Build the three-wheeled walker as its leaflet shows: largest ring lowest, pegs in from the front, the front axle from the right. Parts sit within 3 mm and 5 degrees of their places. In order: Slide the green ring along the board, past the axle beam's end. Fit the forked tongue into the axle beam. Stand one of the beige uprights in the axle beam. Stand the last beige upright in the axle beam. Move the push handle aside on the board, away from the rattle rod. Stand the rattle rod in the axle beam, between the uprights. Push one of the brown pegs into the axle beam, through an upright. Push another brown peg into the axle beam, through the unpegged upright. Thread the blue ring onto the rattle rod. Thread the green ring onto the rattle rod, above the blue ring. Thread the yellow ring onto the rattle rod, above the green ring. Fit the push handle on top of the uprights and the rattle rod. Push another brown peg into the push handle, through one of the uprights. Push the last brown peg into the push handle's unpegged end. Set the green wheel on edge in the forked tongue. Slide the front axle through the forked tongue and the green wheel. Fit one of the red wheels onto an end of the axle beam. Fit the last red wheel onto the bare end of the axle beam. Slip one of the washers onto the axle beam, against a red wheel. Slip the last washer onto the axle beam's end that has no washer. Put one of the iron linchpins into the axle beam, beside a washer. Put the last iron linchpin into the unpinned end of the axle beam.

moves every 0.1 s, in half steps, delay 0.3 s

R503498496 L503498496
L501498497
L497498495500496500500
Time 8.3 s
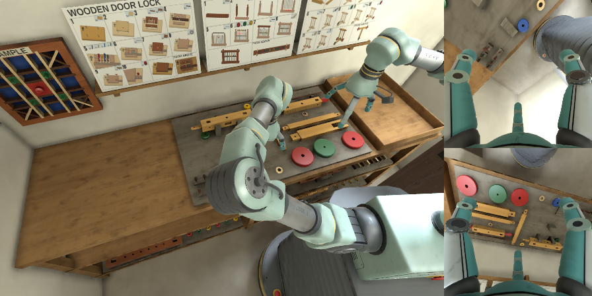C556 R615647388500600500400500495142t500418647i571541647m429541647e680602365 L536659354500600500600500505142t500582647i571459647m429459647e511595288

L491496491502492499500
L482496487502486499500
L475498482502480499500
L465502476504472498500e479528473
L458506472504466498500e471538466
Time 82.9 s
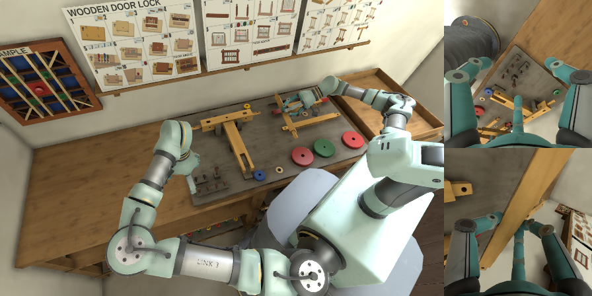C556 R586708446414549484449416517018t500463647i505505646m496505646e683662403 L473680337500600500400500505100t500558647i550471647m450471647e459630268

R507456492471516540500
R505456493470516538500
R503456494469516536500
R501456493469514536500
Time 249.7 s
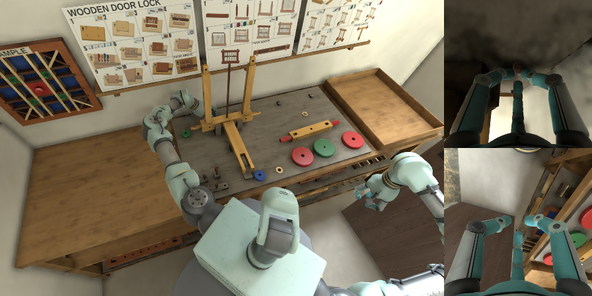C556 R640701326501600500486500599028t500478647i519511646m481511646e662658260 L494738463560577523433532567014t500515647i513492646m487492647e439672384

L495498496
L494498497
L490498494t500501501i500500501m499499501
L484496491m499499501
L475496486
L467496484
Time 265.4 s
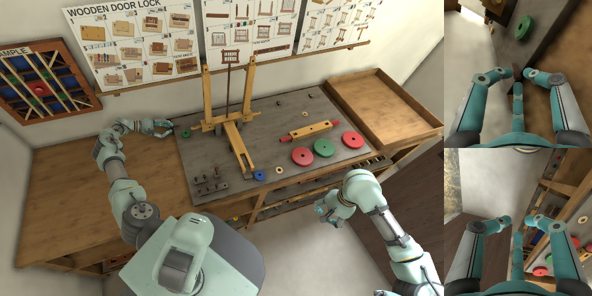C556 R600701312501600500487500599028t500478647i519511646m481511646e621658246 L435740443589536526507547412022t500519647i516491647m484490647e394683367

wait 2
Lt500497499i497501499m503502499
L501496497t500494498i493504497m507504497
Lt500498499i498501499m502501499
Lt500495498i494503497m506503497
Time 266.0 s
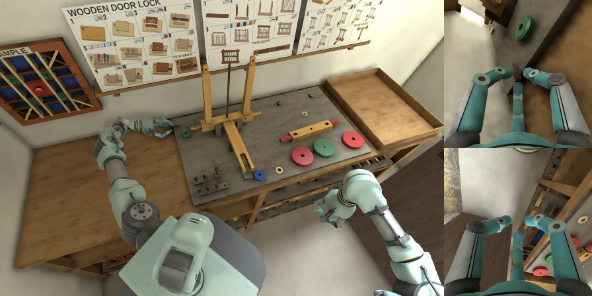C556 R600701312501600500487500599028t500478647i519511646m481511646e621658246 L435740443589536526507547412021t500519647i516491646m484491647e395683367

Lt500500501i501500500m500500501
L503496496t500497499i497502499m504502499
Lt500502501i504498502m497498502
Lt500498499i498501500m502502499
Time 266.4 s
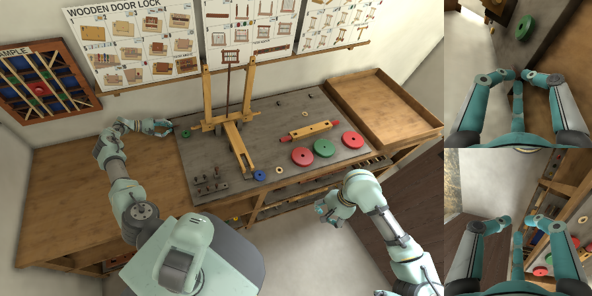C556 R600701312501600500488500599028t500478647i519511646m481511646e621658246 L435740443589536526507547412009t500514645i511494644m489494644e395684367

L501496497t500497499i496502499m504502498
Lt500495498i494503497m506503497
Lt500498500i497502499m503502499
Lt500499500
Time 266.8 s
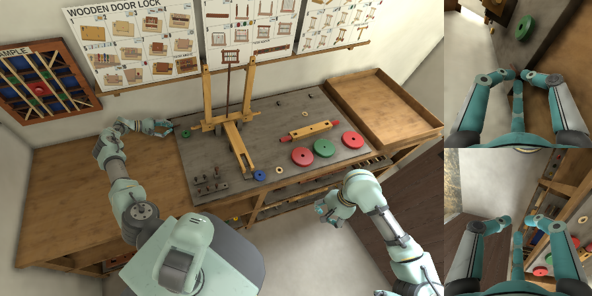C556 R600701312501600500487500599028t500478647i519511646m481511646e621658246 L435740443589536526507547412007t500513645i510494645m491495644e395683367

hold
Lt500499500
Li498501499
hold
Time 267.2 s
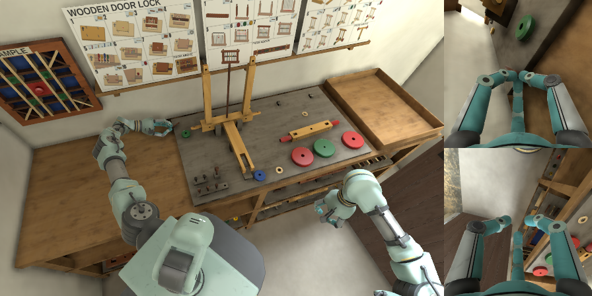C556 R600701312501600500487500599028t500478647i519511646m481511646e621658246 L435740443589536526507547412003t500510644i509495644m493496643e395684367

Lt500499500i497502499m502501500
hold
hold
Lt500498499i496502498
hold
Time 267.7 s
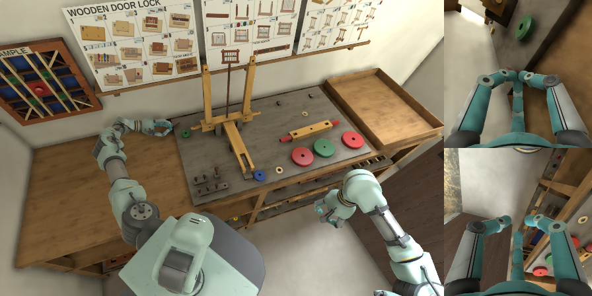C556 R600701312501600500487500599028t500478647i519511646m481511646e621658246 L435740443589536526507547412002t500509645i509495645m494496644e395684367

hold
Lt500501500i497501499m501501499
Lt500505501i502499500m496498501
Lt500509502i507496502m491495502
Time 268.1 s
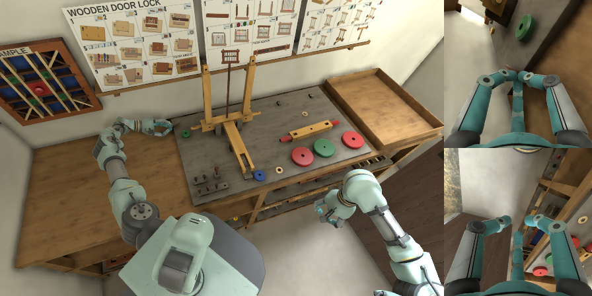C556 R600701312501600500487500599028t500478647i519511646m481511646e621658246 L435740443589536526507547412001t500509644i509495645m494496644e395684367

Lt500509502i508495502m490494503
Lt500506501i507496502
Lm496498501
Li501499500
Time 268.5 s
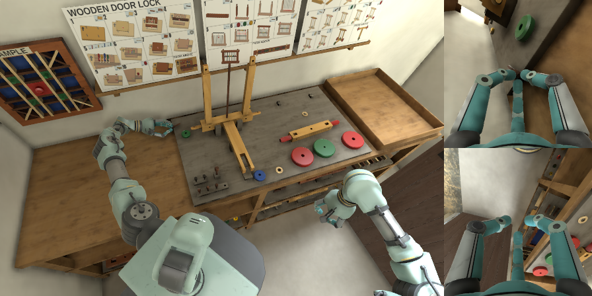C556 R600701312501600500488500599028t500478647i519511646m481511646e621658246 L435741443589536526506547412016t500517646i514492646m487492646e395684367

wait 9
L498488496
L494480494t500496500i497502500m504503500
L494472494498498505500t500498499i497502499m504502498
L498468496495494512500t500498499i497502499m504502498
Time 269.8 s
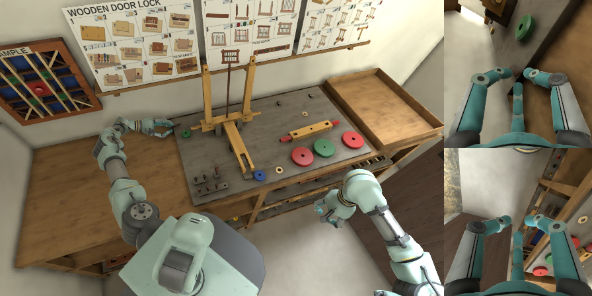C556 R600701312501600500487500599028t500478647i519511646m481511646e621658246 L435741443589536526507547412023t500520646i517490647m483490647e395683367

L508466498491488521500i499501500m501501500
L514466501486482530500t500498500i498501499m502501500
L522468504484480533500
L529472507484478538500t500499500
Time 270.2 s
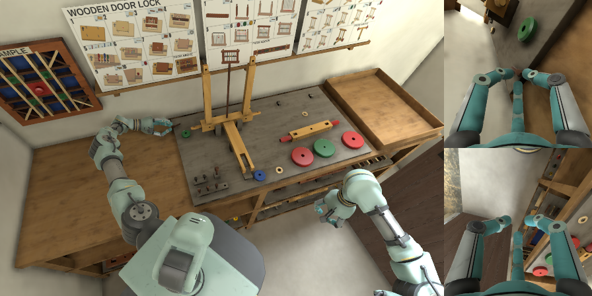C556 R600701312501600500487500599028t500478647i519511646m481511646e621658246 L434737443588540527506546411016t500517646i514491646m487492645e390678365

L535480511486476537500t500501500i501500500m500501500
L540490515486476537500t500499500i500501500m501501500
L537498514488480529500t500501500i501500501m500500501
L530506509492486523500t500499500i499500500m501500500
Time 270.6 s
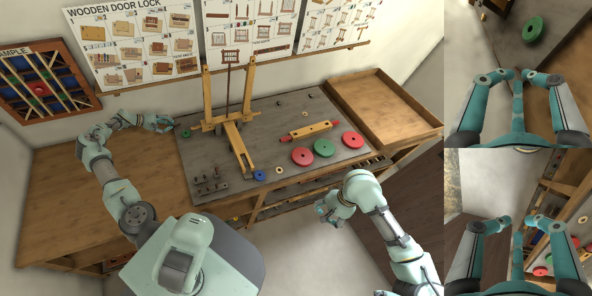C556 R600701311501600500488500599028t500478647i519511646m481511646e621658246 L438734444575558531508539408013t500516646i513492645m488493646e384670361

L518510504
L509514500m501501499
L504514498499498503500t500500501i500500501m498499501
L503514496t500499500i499501500m501501500
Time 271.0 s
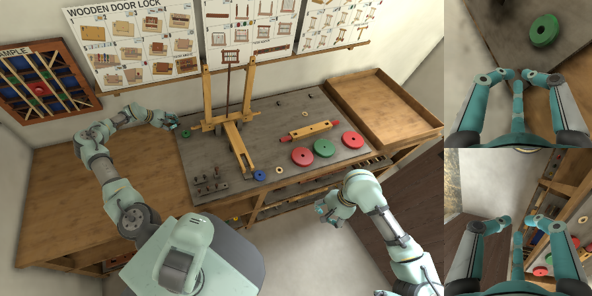C556 R600701312501600500488500599028t500478647i519511646m481511646e621658246 L443735446562571534511535407013t500516646i513492646m489493646e386668363

L504508498
Lt500500501i500500501m499499500
Lt500501501
hold
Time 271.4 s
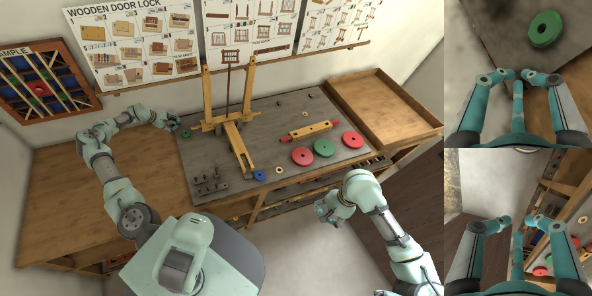C556 R599701312501600500487500599028t500478647i519511646m481511646e621658246 L443737446560572535512535407012t500515646i512493646m489494646e387668363

hold
L498496496t500497499i497502498m502502499
hold
L495496496t500498499i498501499m501501499
L494496494t500500501i501500501m500499501
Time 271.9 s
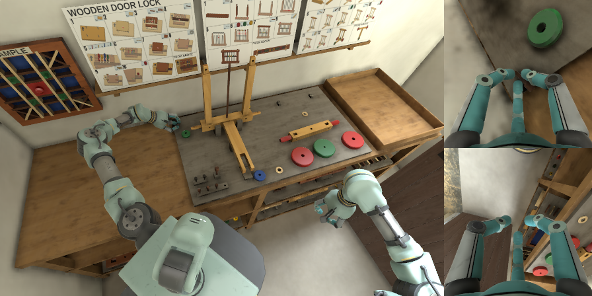C556 R600701312501600500487500599028t500478647i519511646m481511646e621658246 L444738447560572535512535407014t500515647i513493647m487493646e388668364

L494496492m499499501
L494496492500502500500t500501500
L494496494500506500500
L495496498500510500500
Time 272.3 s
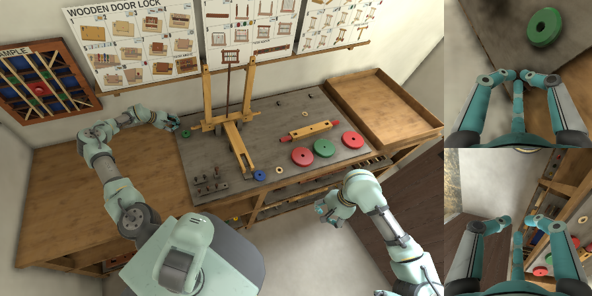C556 R600701312501600500488500599028t500478647i519511646m481511646e621658246 L443738446560572535512535407010t500513647i511494646m489493646e387668363

L496496500500512500500
L496496500502514499500
L496496500502514499500
L495496498500516500500
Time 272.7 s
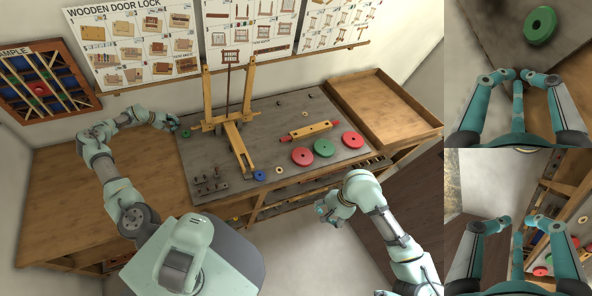C556 R600701311501600500487500599028t500478647i519511646m481511646e621658246 L442738446561572533509535407011t500514646i512494646m488493646e388669364

L497494499500514500500
L499494498500512500500
hold
hold
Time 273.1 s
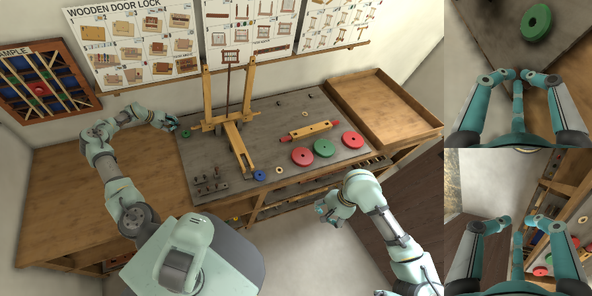C556 R600701312501600500487500599028t500478647i519511646m481511646e621658246 L441738446564572528501535406011t500514646i512494646m488493646e390669365

hold
hold
hold
L498496496
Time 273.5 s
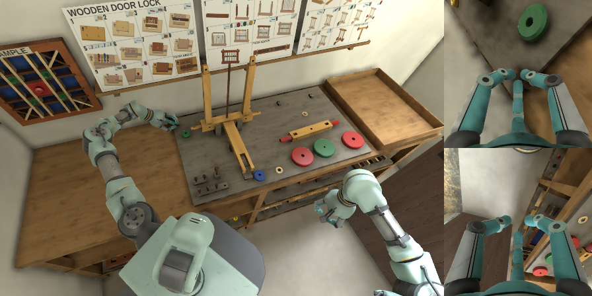C556 R600701312501600500487500599028t500478647i519511646m481511646e621658246 L441738446565572525498535406011t500514646i512494646m488493646e391670366

hold
L496496497
L495496496
hold
hold
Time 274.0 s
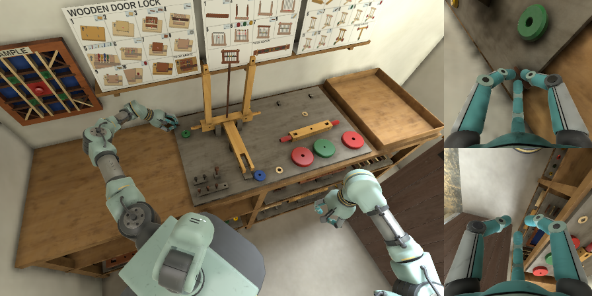C556 R600701312501600500487500599028t500478647i519511646m481511646e621658246 L441738446565572525498535406011t500514646i512494646m488493646e391670366

L504494498
L506490499
L506480499
L501472497500500496500t500505500i504497500m496498500
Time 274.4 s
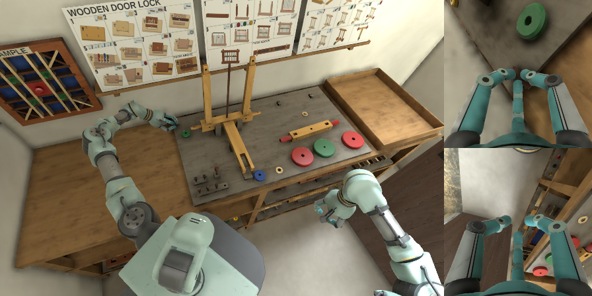C556 R600701312501600500488500599028t500478647i519511646m481511646e621658246 L440738446565572525498535406011t500514646i512494646m488493646e391670366

L486472491504502486500i505497500m495497500
L470480486508504476500
L458490481512504467500
L457496482515506460500
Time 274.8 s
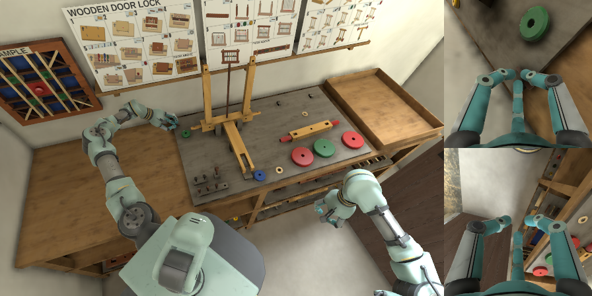C556 R600701312501600500487500599028t500478647i519511646m481511646e621658246 L441735446565571525498535406015t500516646i513492646m487492646e390669365

L459506483516504458500
L467514488516506458500
L477522490515504460500
L484524495514504463500
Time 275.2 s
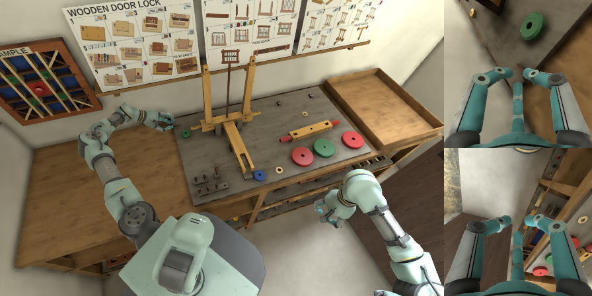C556 R599701311501600500487500599028t500478647i519511646m481511646e621658246 L435734444578557527502540408022t500519646i517491647m483490646e387673363

L494522497511502474500
L501518497508502485500
L505510497
hold
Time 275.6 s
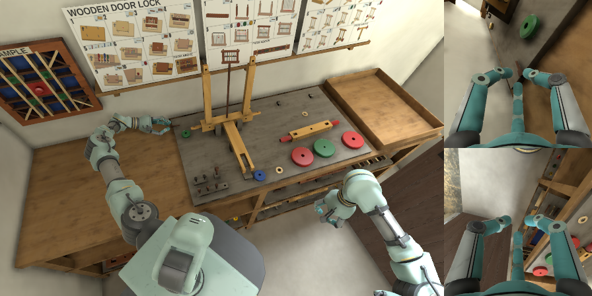C556 R600701312501600500487500599028t500478647i519511646m481511646e621658246 L431737443589537528509545411022t500519646i517491647m483490646e393683366

hold
hold
hold
L505496497
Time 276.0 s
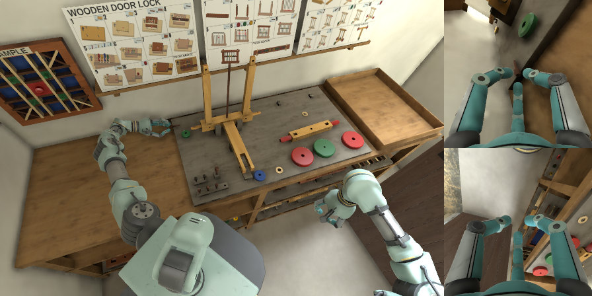C556 R600701312501600500487500599028t500478647i519511646m481511646e621658246 L432740443590532528511547412022t500519646i517491647m483490646e395686367

L509498500502502499500
L512498501
L513500500
L513500500
L511498499
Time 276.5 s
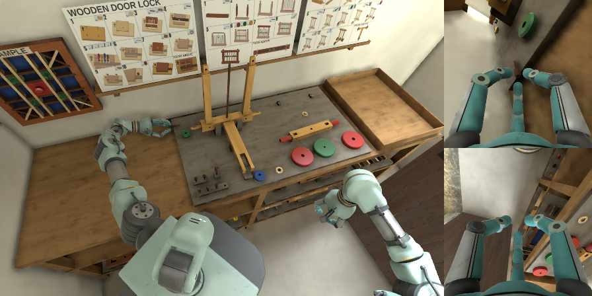C556 R600701312501600500488500599028t500478647i519511646m481511646e621658246 L433740443591532528510547413022t500519646i517491647m483490646e396687367

L509496500
L508496498
L508498498
L508498498
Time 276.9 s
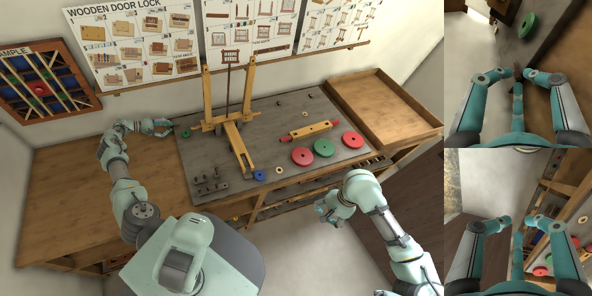C556 R600701312501600500487500599028t500478647i519511646m481511646e621658246 L435740444591532528510548413022t500519646i517491647m483490646e397687367

hold
hold
L503496496500502500500
Lm500500501
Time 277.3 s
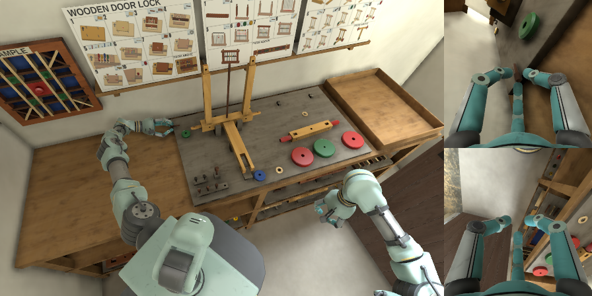C556 R600701312501600500487500599028t500478647i519511646m481511646e621658246 L435741444591532528510548413022t500519646i517491647m484490646e397687368

hold
hold
hold
Lt500499499i498501499m502501499
Lt500496498i494503497m506504497
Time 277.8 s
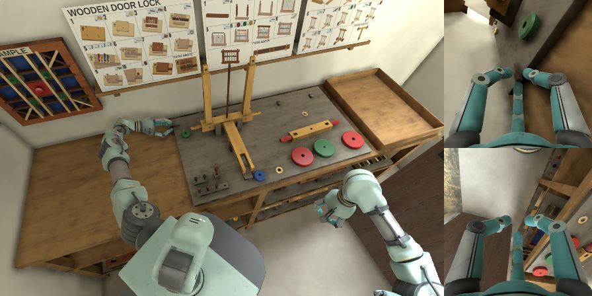C556 R600701312501600500487500599028t500478647i519511646m481511646e621658246 L435741444591532527510548413021t500519646i517491646m484490647e397688368

Lt500493497i490506495m510506495
Lt500493498i491505496m509505496
hold
hold
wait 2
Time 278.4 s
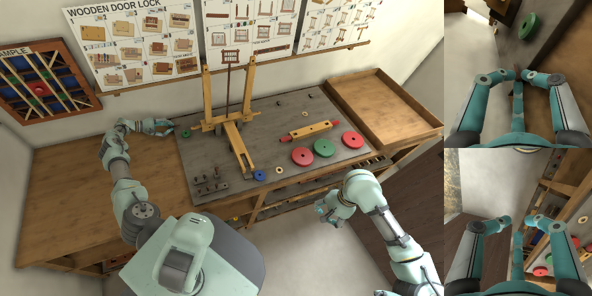C556 R600701312501600500488500599028t500478647i519511646m481511646e621658246 L436741444591532527509547412010t500514645i511494644m490494644e398688368

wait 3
L503494496
Lt500495498
hold
L501496497m505504497
Li494504497
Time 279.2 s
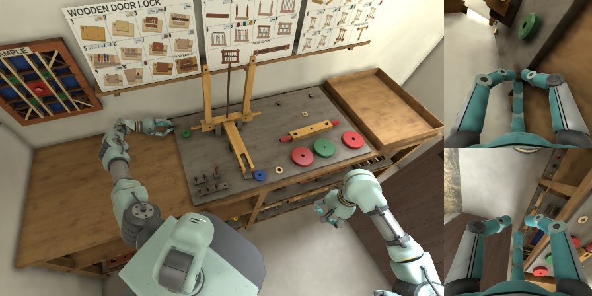C556 R600701312501600500487500599028t500478647i519511646m481511646e621658246 L436741444591532527509547412010t500514645i511494644m490494644e398688368

hold
hold
L502488495
L501480493
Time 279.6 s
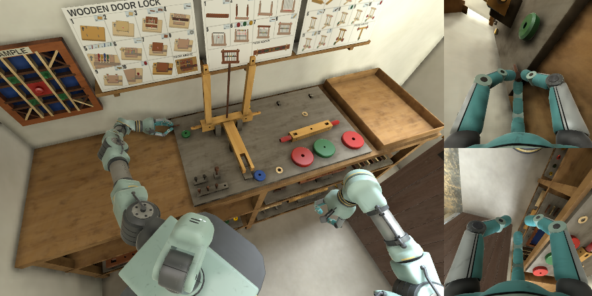C556 R600701312501600500487500599028t500478647i519511646m481511646e621658246 L436740444591532527509547413010t500514645i511493644m489494644e398688368

L498472492
L498468492
L498468492
L499472494
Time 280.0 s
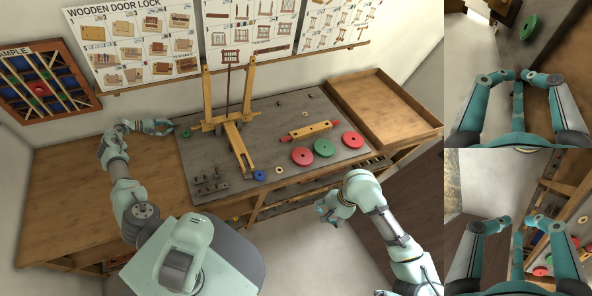C556 R600701312501600500487500599028t500478647i519511646m481511646e621658246 L436739444591532527509548413010t500514645i511494644m489494644e396686367

L499480494
hold
hold
hold
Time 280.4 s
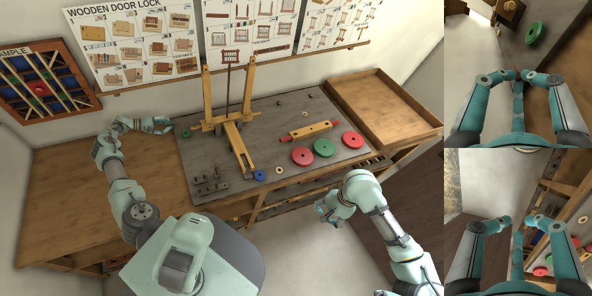C556 R600701311501600500487500599028t500478647i519511646m481511646e621658246 L435735443591532527509547412010t500514645i511494644m489494644e393682366

hold
L509480479500502504500
L516464462
L524452447t500495497m505502497
L525452444501498497500
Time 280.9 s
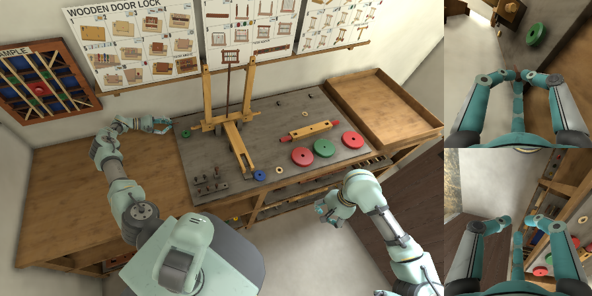C556 R600701312501600500488500599028t500478647i519511646m481511646e621658246 L436734443591532527509547412010t500514645i511494644m489494644e392681366

L520464456
hold
hold
hold
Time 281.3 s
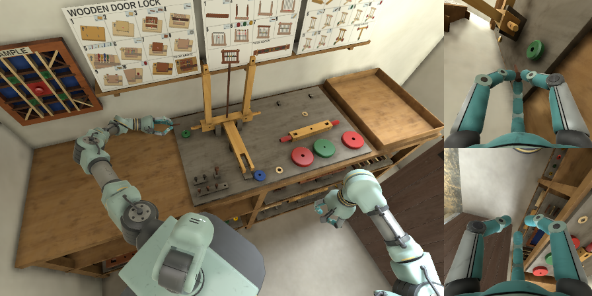C556 R600701311501600501488500599028t500478647i519511646m481511646e621658246 L439728435591532527509548413010t500514644i511493644m490493644e381673358

hold
hold
R500494496 L501492497
R501482497e500486504 L501480497e505486504
